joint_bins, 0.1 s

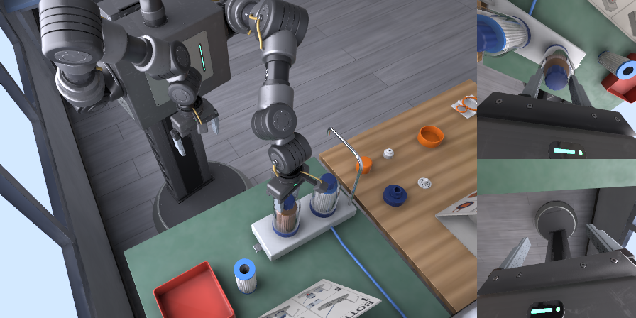R joints 144 4 -118 139 -36 21 -138, 307 -75 256, 0 0 -100, 0 -100 0, 110. L joints 120 -13 -141 70 -41 45 -173, 598 2 202, 0 0 -100, 11 -99 0, 50. Torso joints 719. Camera 947 -356 1056, -51 32 -80, 62 78 -8

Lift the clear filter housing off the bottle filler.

128 128 128 128 128 128 128 255 128 128 128 128 128 128 128 24 128
